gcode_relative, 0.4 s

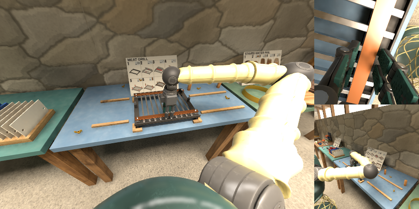R 467 -328 80, 0 0 -100, -93 35 0, 34. Base. Head -31 41. Camera 123 -45 522, 65 -39 -65, -52 -86 0

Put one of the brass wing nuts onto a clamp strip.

G91 G1 X19.7 Y50.2 Z23.4 A0.1 B-0.1 C1.2 S39.9
